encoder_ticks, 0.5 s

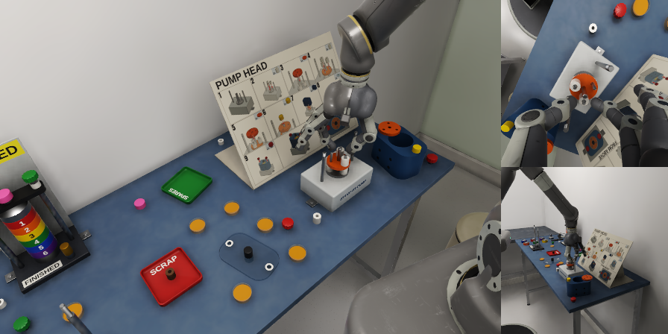R joints 32 32 23 113 -28 43 -57, 556 -99 130, 3 3 -100, 68 73 5, 24, tips 0 -26 175, 30 95 176, 0 22 178, -30 99 175. Torso joints 857. Base. Camera -13 329 703, 70 -23 -68, -37 -92 -7
2408,2418,2310,3329,1733,2533,1403,24,0,-26,175,30,95,176,0,22,178,-30,99,175,857,0,0,2048

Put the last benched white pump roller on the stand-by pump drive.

2410,2344,2352,3348,1747,2595,1437,28,0,-27,176,30,123,159,0,24,178,-30,117,163,857,0,0,2048
